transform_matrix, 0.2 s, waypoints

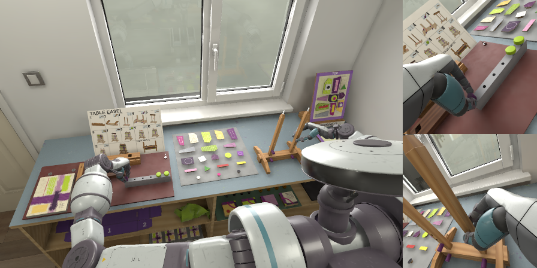R 774 -390 162, 0 82 -57, 100 1 1, 14, tips 21 42 153, 29 75 154, 7 76 154. L 721 606 80, -1 -3 -100, -91 42 0, 1, tips 22 -43 153, 25 -73 154, 9 -55 80. Base. Camera -140 383 1112, 73 -16 -67, -19 -98 2
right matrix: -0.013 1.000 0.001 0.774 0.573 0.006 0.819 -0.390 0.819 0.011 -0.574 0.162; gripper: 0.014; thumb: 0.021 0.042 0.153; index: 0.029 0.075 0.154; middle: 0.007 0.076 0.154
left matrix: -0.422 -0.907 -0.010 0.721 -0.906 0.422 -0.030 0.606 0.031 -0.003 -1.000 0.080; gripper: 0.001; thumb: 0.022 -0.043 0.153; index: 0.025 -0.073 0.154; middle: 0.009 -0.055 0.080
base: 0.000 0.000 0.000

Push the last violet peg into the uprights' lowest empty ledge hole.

right matrix: -0.006 1.000 -0.006 0.773 0.577 0.008 0.817 -0.391 0.817 0.002 -0.577 0.154; gripper: 0.000; thumb: 0.019 0.068 0.143; index: 0.029 0.055 0.146; middle: 0.007 0.065 0.150
left matrix: -0.422 -0.907 -0.011 0.722 -0.906 0.422 -0.029 0.606 0.031 -0.002 -1.000 0.088; gripper: 0.000; thumb: 0.023 -0.053 0.149; index: 0.026 -0.062 0.151; middle: 0.009 -0.056 0.078
